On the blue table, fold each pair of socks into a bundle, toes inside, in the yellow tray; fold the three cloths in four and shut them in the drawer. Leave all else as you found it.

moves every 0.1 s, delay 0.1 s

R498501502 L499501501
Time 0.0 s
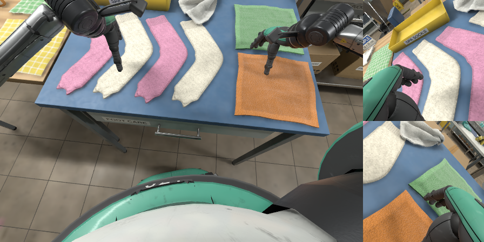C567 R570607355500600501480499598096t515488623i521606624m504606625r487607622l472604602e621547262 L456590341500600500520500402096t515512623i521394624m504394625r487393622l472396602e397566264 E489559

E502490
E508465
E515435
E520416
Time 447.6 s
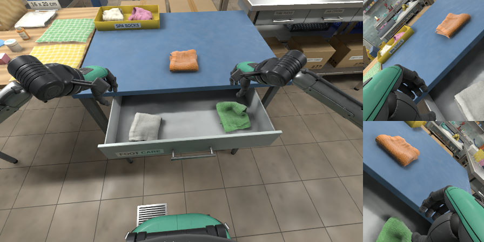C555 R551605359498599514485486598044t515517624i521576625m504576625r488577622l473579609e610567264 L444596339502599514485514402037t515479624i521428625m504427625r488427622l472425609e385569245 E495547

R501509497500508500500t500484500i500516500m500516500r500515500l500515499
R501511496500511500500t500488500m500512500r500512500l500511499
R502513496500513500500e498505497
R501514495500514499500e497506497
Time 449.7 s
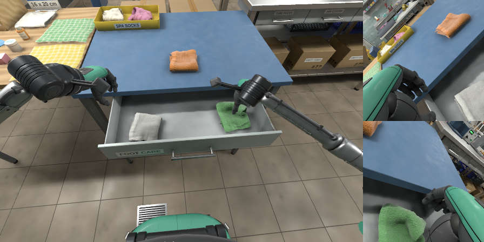C555 R556620358505599513539486591083t515498624i521596625m504596625r487596622l474593608e600579266 L444596339502599514485514402037t515479624i521428625m504427625r488427622l472425609e385569245 E495547

R502515510500507500500
R501516508500505500500
R500518505500504499500
R500518504500503499500
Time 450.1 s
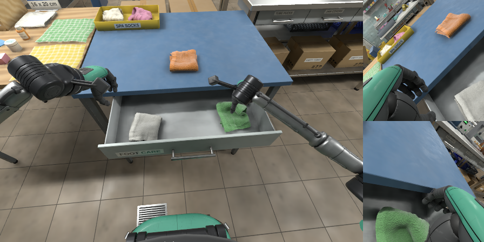C555 R557627361507599512547486587083t515498624i521596625m504596625r487596622l474593608e595582268 L444596339502599514485514402037t515479624i521428625m504427625r488427622l472425609e385569245 E495547

R500518503500502500500
R500518502500502500500
R499517501
R499514501e501500498
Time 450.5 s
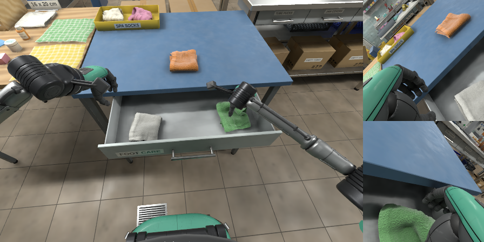C555 R557633362507599512549486586083t515498624i521596625m504596625r487596622l474593608e593584267 L444596339502599514485514402037t515479624i521428625m504427625r488427622l472425609e385569245 E495547

R499510501
R500507501
hold
R499502501
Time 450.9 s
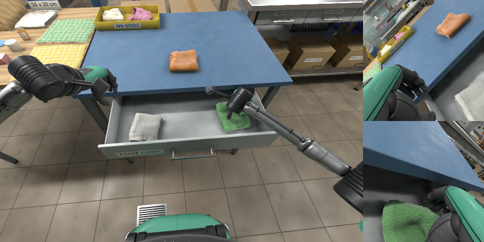C555 R557637362507599512549486586083t515498624i521596625m504596625r487596622l474593608e592584267 L444596339502599514485514402037t515479624i521428625m504427625r488427622l472425609e385569245 E495547

hold
hold
Rt502510500i500492500m500493500
Rt504525501i500484501m500486500
Rt502525502i502490502m499491503
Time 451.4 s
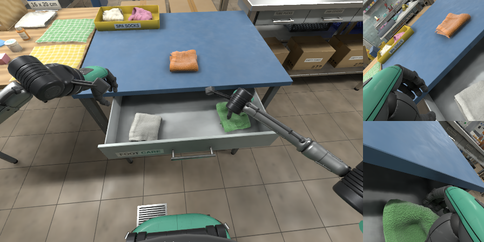C555 R557637362507599512549486586056t517514625i521585626m504586626r487596622l474593608e592584268 L444596339502599514485514402037t515479624i521428625m504427625r488427622l472425609e385569245 E495547

Rt502524500i502484499m500485498
Rt502524498i501484498m500484497
Rt503520497i499484498m500484496
Rt502512498i499488498m500488498
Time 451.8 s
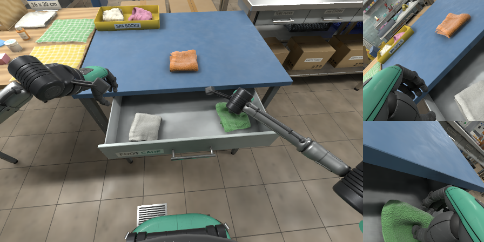C555 R557637362507599512549486586015t520539624i523568625m503570624r487596622l474593608e592584268 L444596339502599514485514402037t515479624i521428625m504427625r488427622l472425609e385569245 E495547

Ri499488498m501488498
Ri499488497m501489497
Ri499488497m501488496
Ri499487496m501488495
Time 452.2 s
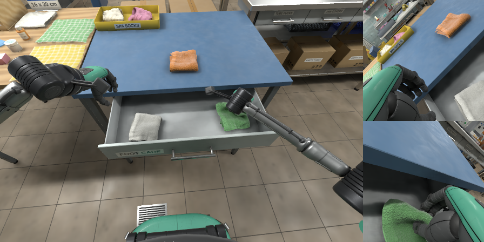C555 R557637362507599512549486586007t520538625i522561624m504558622r487596622l474593608e592584268 L444596339502599514485514402037t515479624i521428625m504427625r488427622l472425609e385569245 E495547

Ri499487496m501488495
Ri498487496m500489495
Ri498487495
Ri498487494
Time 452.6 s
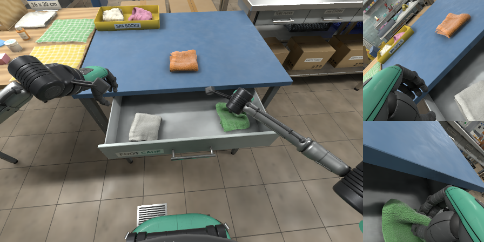C555 R557637362507599512549486586005t521534626i521556624m504551620r487596622l473593608e592584268 L444596339502599514485514402037t515479624i521428625m504427625r488427622l472425609e385569245 E495547

Ri499487494
hold
R499499500
R499496499
R499493497
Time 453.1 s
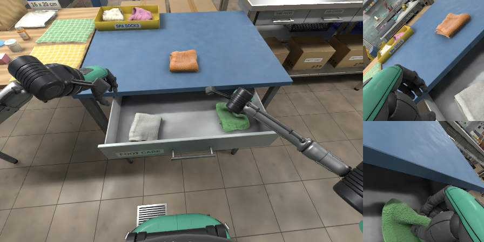C555 R557636362507599512549486586004t521533626i521555623m503550619r487596622l473594607e593584267 L444596339502599514485514402037t515479624i521428625m504427625r488427622l472425609e385569245 E495547

R498490496
R498487495
R498484495
R497483495
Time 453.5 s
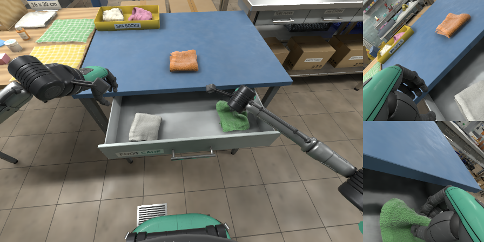C555 R556631359507599512549486586004t521533626i521555623m503550619r487596622l473594607e595583266 L444596339502599514485514402037t515479624i521428625m504427625r488427622l472425609e385569245 E495547

R497483494
R497483494l499503499
R497483495
R497483496
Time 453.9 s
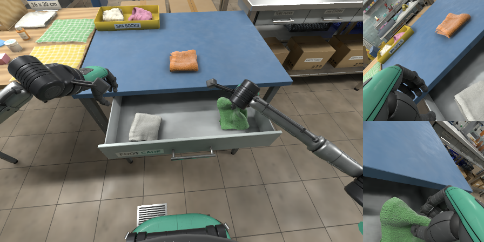C555 R555622356507599512549486586004t521533626i521555623m503550619r487596622l473596606e597582266 L444596339502599514485514402037t515479624i521428625m504427625r488427622l472425609e385569245 E495547

R496483496
R496482496e507494501
R496482497e507493502
R496483497
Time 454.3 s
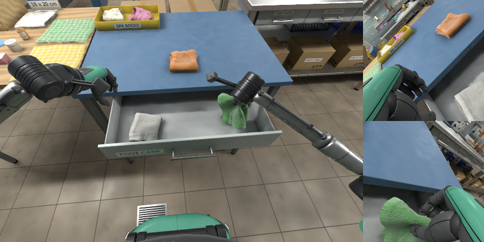C555 R554615354507599512549486586004t521533626i521555623m504550619r487596622l473597606e598579267 L445596339502599514485514402037t515479624i521428625m504427625r488427622l472425609e385569245 E495547

R495483496
R495483496
R495483497
R495484498
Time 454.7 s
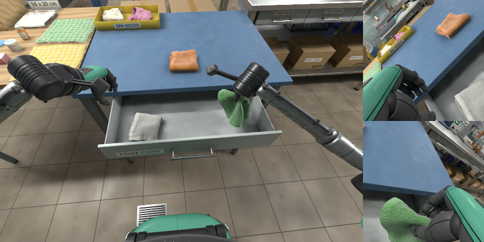C555 R553607353507599512549486586004t521533626i521555623m504550619r487596622l473597606e598578268 L444596339502599514485514402037t515479624i521428625m504427625r488427622l472425609e385569245 E495547

R495486498
R495489499
R496493500
R498497500
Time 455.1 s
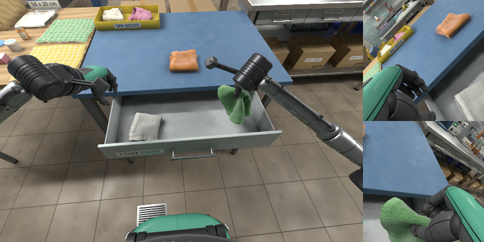C555 R551602352507599512549486586004t521533626i521555623m504550619r487596622l473597606e597578270 L444596339502599514485514402037t515479624i521428625m504427625r488427622l472425609e385569245 E495547

R499499501
R499500501
hold
hold
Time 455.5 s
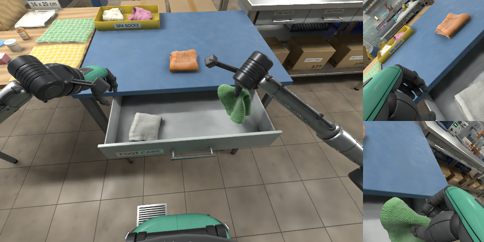C555 R551602352507599512549486586004t521533626i521555623m504550619r487596622l473597606e597578270 L444596339502599514485514402037t515479624i521428625m504427625r488427622l472425609e385569245 E495547

hold
hold
hold
hold
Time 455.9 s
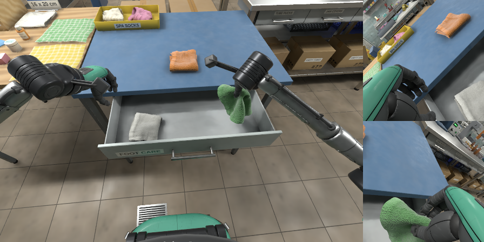C555 R551602352507599512549486586004t521533626i521555623m504550619r487596622l473597606e597578270 L444596339502599514485514402037t515479624i521428625m504427625r488427622l472425609e385569245 E495547

hold
hold
hold
hold
hold
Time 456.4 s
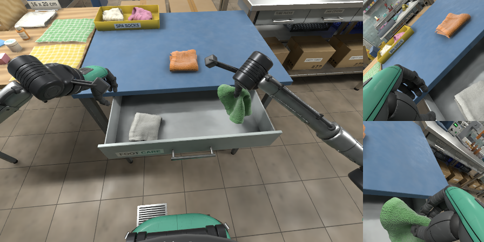C555 R551602352507599512549486586004t521533626i521555623m504550619r487596622l473597606e597578270 L444596339502599514485514402037t515479624i521428625m504427625r488427622l472425609e385569245 E495547

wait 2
R499501501500497500500
R500500501500493500500
R500500500499489501500
R501500500498486501500
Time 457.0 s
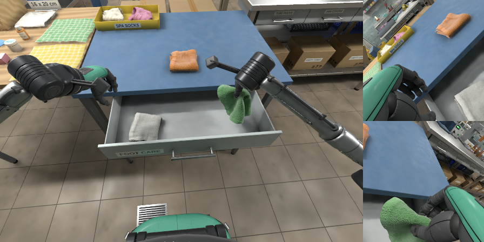C555 R551602351505599512541487590004t521533626i521555623m504549619r487596622l472597606e600577268 L445596339502599514485514402037t515479624i521428625m504427625r488427622l472425609e385569245 E495547

R501501501498483501500
R501501501498482501500
R501501501497481501500
R501500501497480500500e519482490
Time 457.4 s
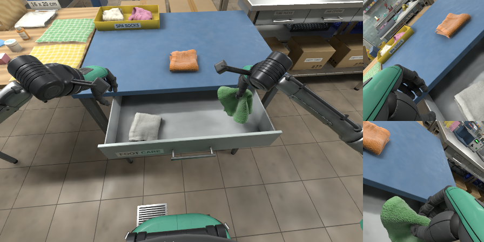C555 R552602351502600509520490598004t522533626i521554623m504549619r487596622l472597606e607572264 L444596339502599514485514402037t515479624i521428625m504427625r488427622l472425609e385569245 E495547

R501500501498480500500
R501500501498481500500
R501500501497481500500
R501500501497481500500
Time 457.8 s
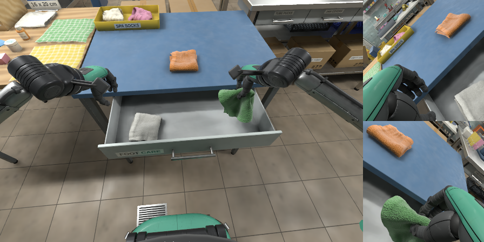C555 R553602351500600505486495599003t523533626i521554623m504548618r487596622l472597606e612566262 L444596339502599514485514402037t515479624i521428625m504427625r488427622l472425609e385569245 E495547

R501500501498481500500
R501500502498481500500
R501500502497481500500
R500501501497482499500
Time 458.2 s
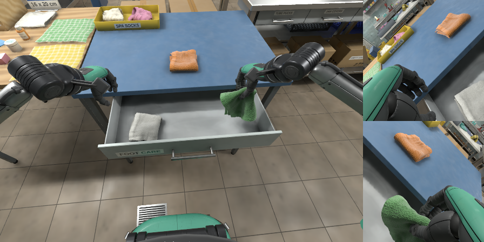C555 R554602351500600502462498593003t523533626i521554622m504547618r487596622l472597606e614563262 L444596339502599514485514402037t515479624i521428625m504427625r488427622l472425609e385569245 E495547

R500501501499488499500
hold
hold
hold
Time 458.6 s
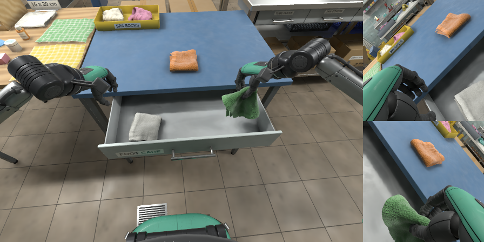C555 R554602351500600500450500586003t524533626i521554622m504547618r487596622l472597606e614562263 L444596339502599514485514402037t515479624i521428625m504427625r488427622l472425609e385569245 E495547

hold
R498501501
hold
hold
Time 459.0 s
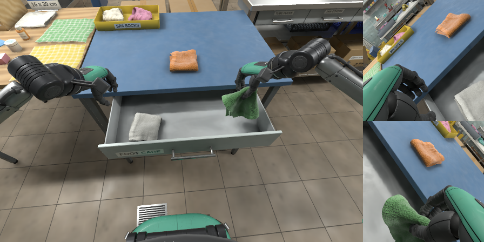C555 R554602351500600500450500587003t524533626i521554622m504547618r487596622l472597606e614562263 L444596339502599514485514402037t515479624i521428625m504427625r488427622l472425609e385569245 E495547

hold
hold
hold
hold
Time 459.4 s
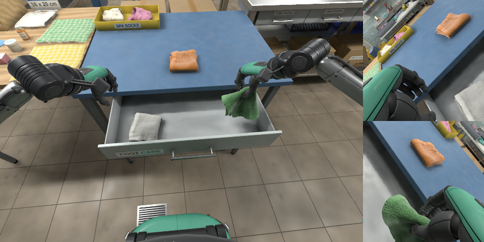C555 R554602351500600500450500587003t524533626i521554622m504547618r487596622l472597606e614562263 L444596339502599514485514402037t515479624i521428625m504427625r488427622l472425609e385569245 E495547

hold
hold
hold
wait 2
R498501501499497500500
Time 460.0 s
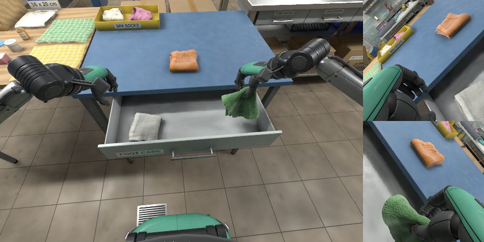C555 R554602351500600500449500586003t524533626i521554622m504547618r487596622l472597606e614562263 L444596339502599514485514402037t515479624i521428625m504427625r488427622l472425609e385569245 E495547

R498501501499494499500
R499500501498491499500
R499500501497489498500
R498500502497487498500
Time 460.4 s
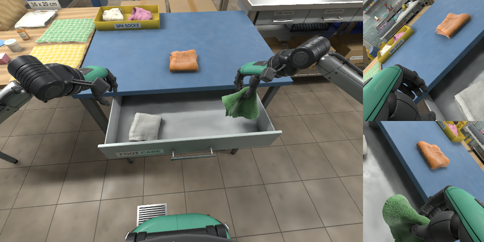C555 R554602351503600497438504578003t524533626i521554622m504547618r487596622l472597606e613562265 L444596339502599514485514402037t515479624i521428625m504427625r488427622l472425609e385569245 E495547

R498501502497486497500
R498501502496485496500
R498501501496485496500
R498501501496486495500
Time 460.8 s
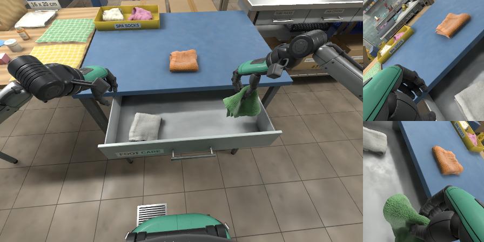C555 R554602351509599493423512562003t524533626i521553622m504547617r487596622l472597606e609563270 L444596339502599514485514402037t515479624i521428625m504427625r488427622l472425609e385569245 E495547

R498501501496486494500
R498500502496486494500
R498501502496486493500
R498501501496487493500
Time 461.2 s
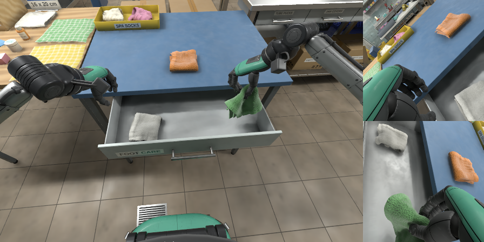C555 R554602351519598490414521547002t525533626i521553622m504546617r487596622l472597606e605563276 L444596339502599514485514402037t515479624i521428625m504427625r488427622l472425609e385569245 E495547

R497502501496487492500
R497502501496487491500
R497502501496488490500
R497503501497488490500
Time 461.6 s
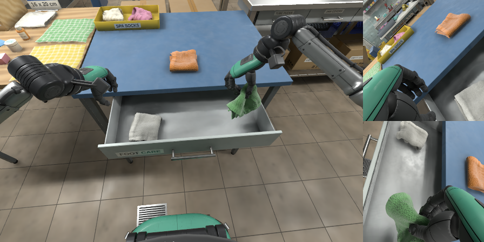C555 R553603351533594489411535529002t525532626i521553622m504546617r487596622l472597606e599562282 L444596339502599514485514402037t515479624i521428625m504427625r488427622l472425609e385569245 E495547

R496503501497489490500
R496504501498489489500
R496504500498490488500
R496505500498490487500
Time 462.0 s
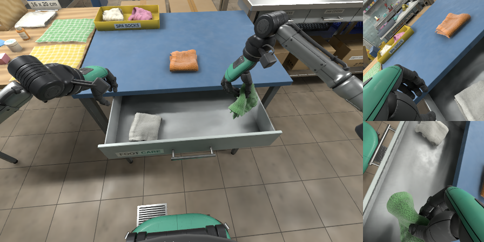C555 R553604351549587493414550513002t525532626i521553622m504546617r487596622l472597606e594561287 L444596339502599514485514402037t515479624i521428625m504427625r488427622l472425609e385569245 E495547

R496505500499491487500
R496505500499491487500
R496506500499491487500
R496505501500493488500
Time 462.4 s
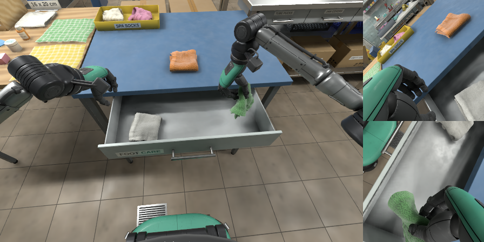C555 R552606351567574500426567500002t525532626i521552622m504546617r487596622l472597606e589560291 L444596339502599514485514402037t515479624i521428625m504427625r488427622l472425609e385569245 E495547

R497505500500494490500
R498503500500496492500
R498502501500497495500
R498502501
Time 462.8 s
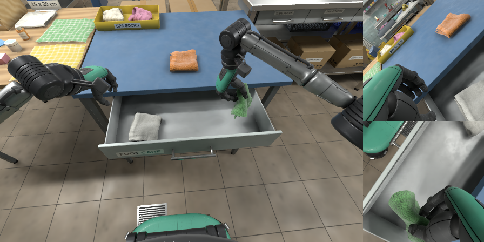C555 R552607351574567504433574496002t525532626i521552622m504546617r487596622l472597606e586560293 L445596339502599514485514402037t515479624i521428625m504427625r488427622l472425609e385569245 E495547

hold
hold
hold
R499500501500500499500
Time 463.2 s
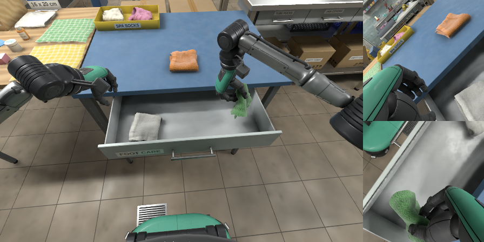C555 R552607351574567504433574496002t525532626i521552622m504546617r487596622l472597606e586560293 L444596339502599514485514402037t515479624i521428625m504427625r488427622l472425609e385569245 E495547

hold
hold
hold
hold
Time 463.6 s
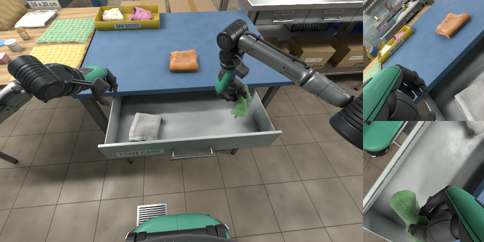C555 R552607351574567504433575496002t525532626i521552622m504546617r487596622l472597606e586560293 L444596339502599514485514402037t515479624i521428625m504427625r488427622l472425609e385569245 E495547

hold
hold
hold
hold
hold
